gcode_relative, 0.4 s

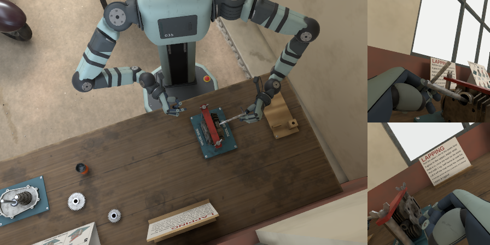R 378 -13 101, 28 94 -17, 96 -29 -1, 0, tips 17 37 67, 15 40 104, 5 37 62, -8 34 55. L 452 209 109, 20 -93 -30, -91 -7 -41, 0, tips 13 -52 97, 19 -37 103, 4 -26 96, -9 -37 46. Base. Camera 834 -45 1335, -31 2 -95, 13 99 -2

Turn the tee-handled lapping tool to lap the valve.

T1 G91 G1 X-0.1 Y-0.8 Z0.0
T2 G91 G1 X-8.6 Y-0.4 Z4.0 A-3.7 B28.8 C8.1 S0.0
M100 (base) 0.0 -0.2 0.0
